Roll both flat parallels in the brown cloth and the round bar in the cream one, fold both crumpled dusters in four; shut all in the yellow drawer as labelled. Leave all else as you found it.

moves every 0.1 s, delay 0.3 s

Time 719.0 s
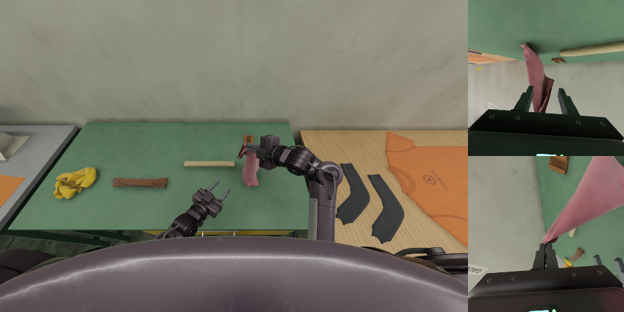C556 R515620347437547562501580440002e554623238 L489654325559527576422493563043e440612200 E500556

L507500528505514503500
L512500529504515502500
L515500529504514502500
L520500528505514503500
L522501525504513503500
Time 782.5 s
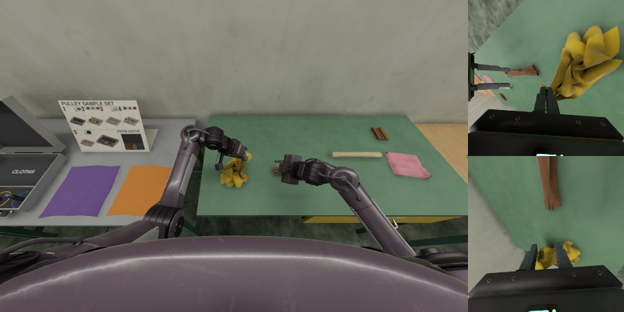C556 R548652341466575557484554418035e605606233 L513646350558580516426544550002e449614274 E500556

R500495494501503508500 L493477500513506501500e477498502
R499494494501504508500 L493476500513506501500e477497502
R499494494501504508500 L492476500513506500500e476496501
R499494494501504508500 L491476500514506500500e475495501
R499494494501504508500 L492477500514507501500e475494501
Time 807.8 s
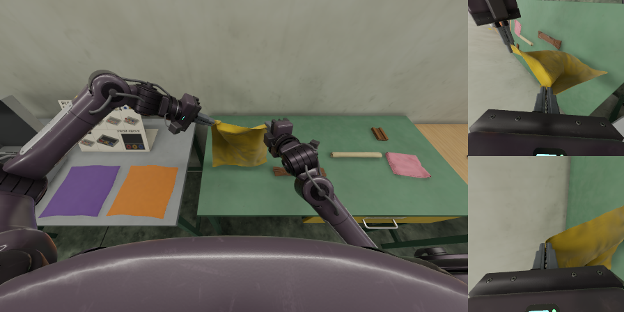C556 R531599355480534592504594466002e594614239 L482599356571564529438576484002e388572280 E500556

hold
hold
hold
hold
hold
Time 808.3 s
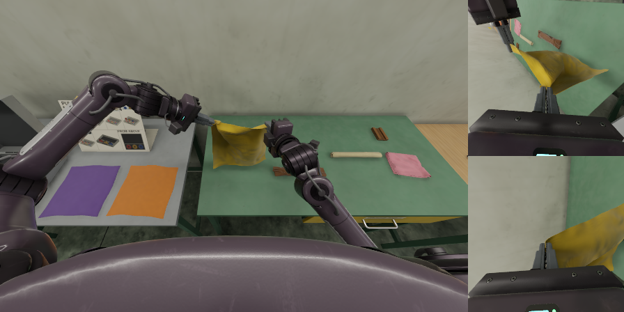C556 R531599355480534592504594466002e594614239 L482599356571564529438576483002e388572280 E500556

hold
hold
hold
hold
hold
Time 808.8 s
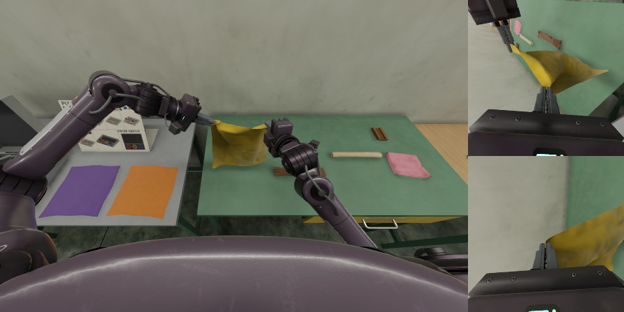C556 R531599355480534592504594466002e594614239 L482599356571564529438576483002e388572280 E500556

R502500499500499499500 L499499499
R504500499 L497500498
R505501499 L495500498499499499500
R504501499501500499500 L495500498
R505500500 L495500499499499500500
R505500500500500499500 L496500499
R505500500 L496500499499499500500
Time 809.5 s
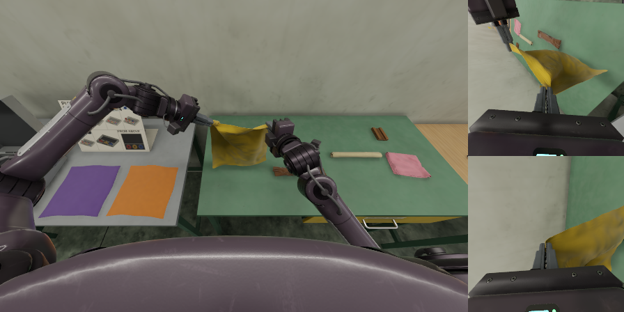C556 R532600356479534592505594466002e595614238 L480599356571564529438577482002e387572278 E500556

R505500500 L495501499
R505500499501499499500 L494500499499499500500
R506500499 L493500499
R506500499500500499500e498500498 L492501499
R507501500e498501499 L492501499499498501500
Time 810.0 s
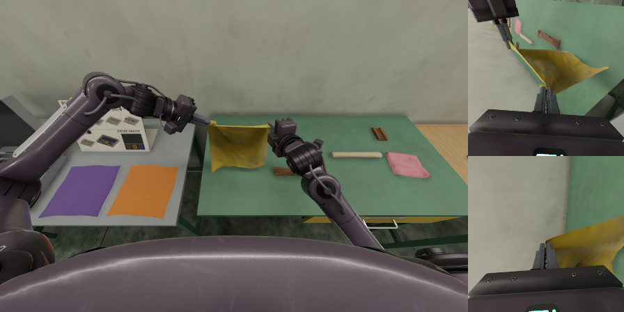C556 R534600356479534592506594466002e596613237 L478600356571564529439577480002e386572277 E500556

L492501500499498501500
hold
R506498499
hold
R506499499
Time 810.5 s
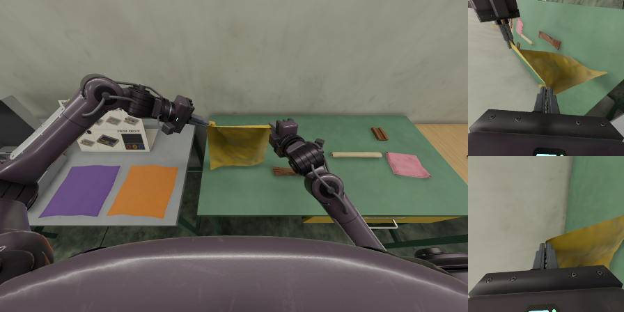C556 R535601357478534591508594467002e596613237 L477600356572563528441578479002e386572276 E500556

hold
hold
hold
hold
hold
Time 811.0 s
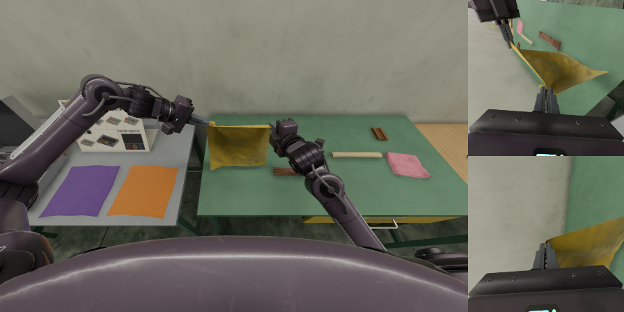C556 R535601357478534591508594467002e596613237 L477600356572563528441578479002e386572276 E500556

hold
hold
hold
hold
hold
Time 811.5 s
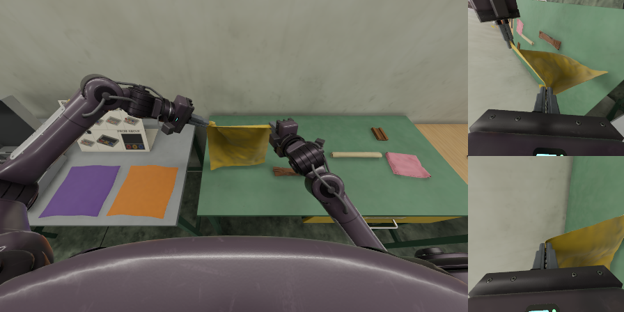C556 R535601357478534591508594467002e596613237 L477600356572563528441578479002e386572276 E500556

hold
hold
hold
L493500500500499502508
hold
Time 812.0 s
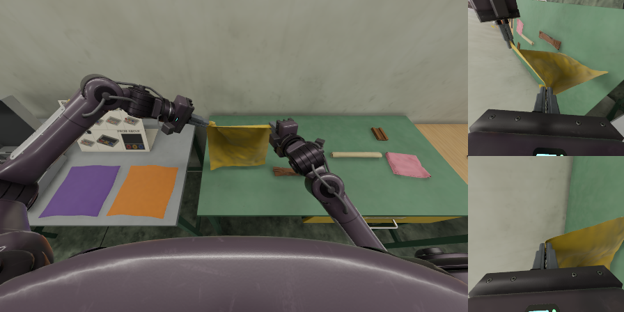C556 R535601357478534591508594467002e596613237 L477600356572563528441578479002e386572276 E500556

hold
hold
hold
L501499499501500500500
L500499499
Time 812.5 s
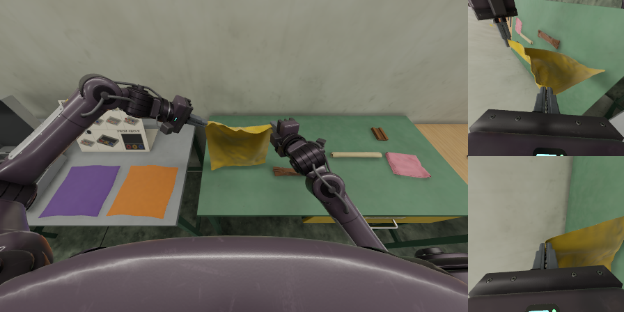C556 R536601357479534592508594466002e596613236 L475600356571564529440577478002e385571276 E500556

L499499498501500499500
L498499498
L497500498500500499500
L497500499500500498500
L498499499501500498500
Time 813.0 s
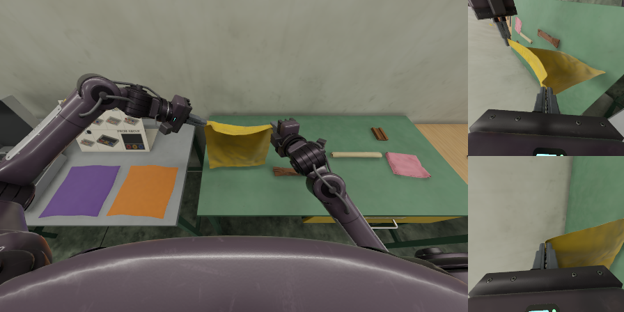C556 R536601357479534592508594466002e596613236 L475600356572563530440577479002e385571275 E500556

L499499498
L500499498
hold
hold
hold
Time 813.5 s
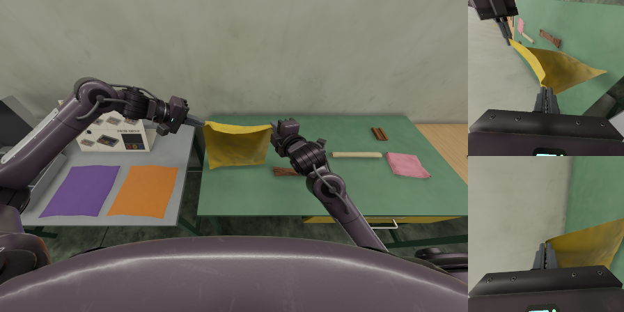C556 R536601357479534592508594466002e596613236 L473600356573561530442579480002e384572273 E500556

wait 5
R502500495499500500500 L500500493499500500492
R504500491 L499501488
R505500489498500499500 L499501486499501499500
R505501489498500499500 L500500486
R504501490498500499500 L500501487
R503501491498500499500 L500502488499500500500
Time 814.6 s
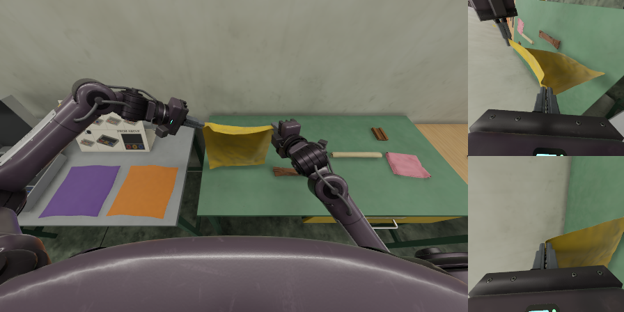C556 R537601355479536591508593465002e598612234 L473601353573562529442579479002e382571270 E500556

R503501491498500500500 L500502489
R502502491497500500500 L500502489
R501502491497500499500 L500501489
R501501491498500499500 L500501490
R500502490498500500500 L501503490
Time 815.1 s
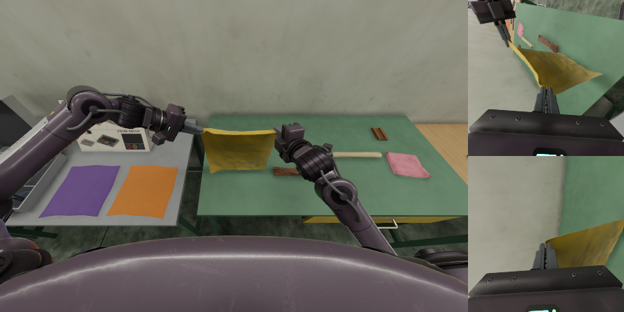C556 R539602350480541589509591460002e599611231 L473602347574562528442579478002e380570266 E500556

R500503491498500500500 L501503490
R501503491498500499500 L500503491
R501503491498500499500 L501503491
R500504491497500500500 L501503491
R500504492 L500503491
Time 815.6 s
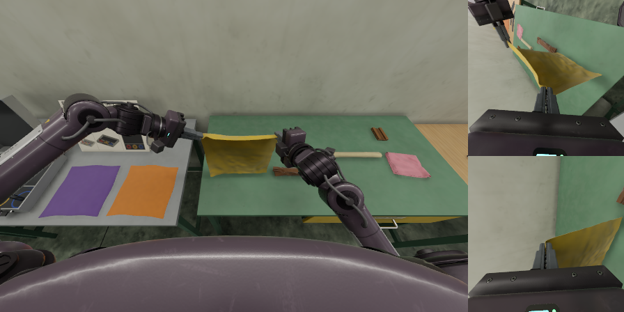C556 R539603346480544588510590457002e600610228 L473604342574562528442579478002e378569262 E500556

R500504492498500499500 L500503492
R500504491498500499500e493503494 L500503492
R499504492498500500500e461518482 L501503493
R499504494498500500500e427527472 L501503493
R500503495e437518479 L499502495
